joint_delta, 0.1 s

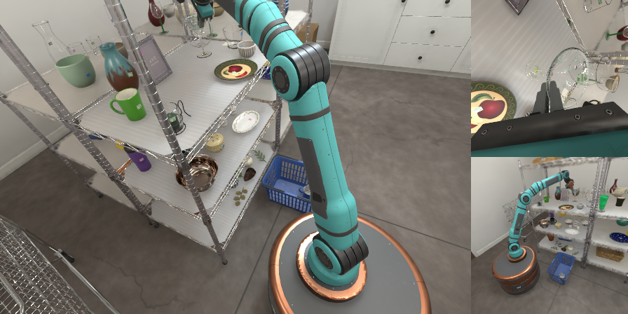R joints 33 23 54 0 67 90, 847 -507 1144, 48 -31 -82, 69 -44 58, 4. Camera 159 390 1450, 39 -57 -73, -88 -46 -11

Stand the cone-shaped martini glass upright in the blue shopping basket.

R510470531504492495496
